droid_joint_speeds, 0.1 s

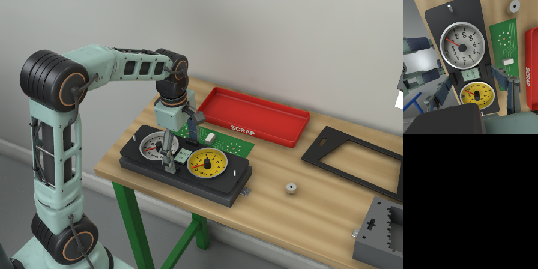R joints 13 9 14 118 -3 54 -94, 415 0 40, -1 0 -100, 99 12 -1, 107. Torso joints 256. Base. Camera -358 -755 1163, 53 47 -70, 59 -80 -9

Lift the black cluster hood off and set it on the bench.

[0.01, -0.08, 0.00, -0.06, 0.03, 0.13, -0.02, 0.30, 0.001, 0.000, 0.000, 0.00]
